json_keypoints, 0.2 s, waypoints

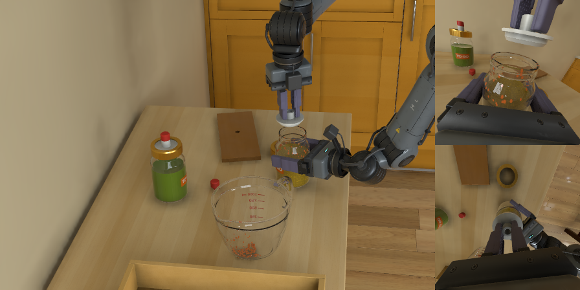R 293 -64 183, -2 0 -100, -97 22 2, 20. L 302 -61 77, 49 -86 -10, -87 -50 0, 85. Base. Camera 1065 1208 1003, -36 -78 -52, -89 44 -5
{"right": {"points": [295.7, -63.9, 303.4, 312.2, -68.0, 183.0, 273.6, -59.1, 183.9]}, "left": {"points": [242.9, 42.5, 88.6, 256.6, -87.2, 76.5, 347.6, -35.2, 76.6]}, "base": [0.0, 0.0, 0.000]}

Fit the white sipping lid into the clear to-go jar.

{"right": {"points": [293.1, -48.2, 301.0, 302.5, -50.2, 181.0, 282.9, -46.2, 181.1]}, "left": {"points": [243.2, 42.4, 88.7, 261.2, -84.8, 76.5, 343.6, -37.7, 76.6]}, "base": [0.0, 0.1, 0.000]}
